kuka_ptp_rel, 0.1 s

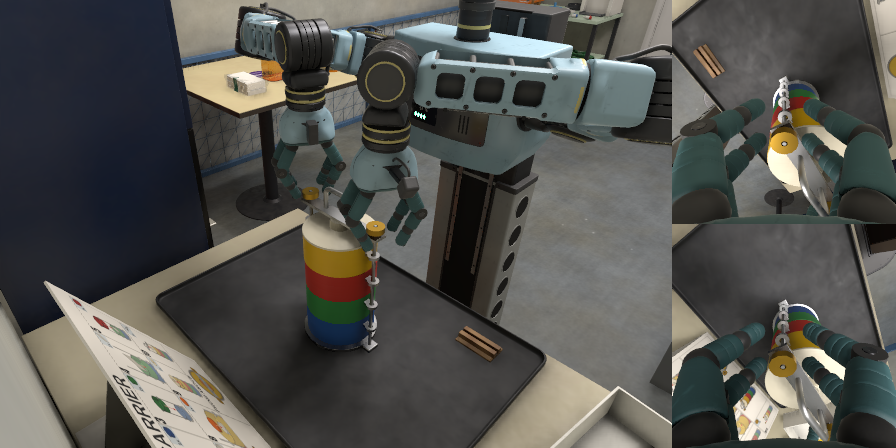R joints 106 20 -89 91 -75 96 100, 450 -23 258, 0 0 -100, -88 48 0, 32, tips 19 -24 131, 19 24 131, -19 26 131, -19 -25 131. L joints 117 40 -103 99 -70 92 28, 468 153 256, 0 0 -100, 88 -48 0, 33, tips 19 25 131, 19 -24 131, -19 -25 131, -19 26 131. Torso joints 674. Base. Camera 891 513 629, -57 -61 -55, -73 69 0

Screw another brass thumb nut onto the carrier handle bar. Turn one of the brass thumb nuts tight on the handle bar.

R: PTP_REL {A1 -0.67, A2 -0.52, A3 0.71, A4 -1.33, A5 -0.70, A6 0.69, A7 -13.28}
R: GRIP(32.9)
L: PTP_REL {A1 1.50, A2 -0.06, A3 -1.45, A4 0.89, A5 0.95, A6 -0.68, A7 12.91}
L: GRIP(33.3)
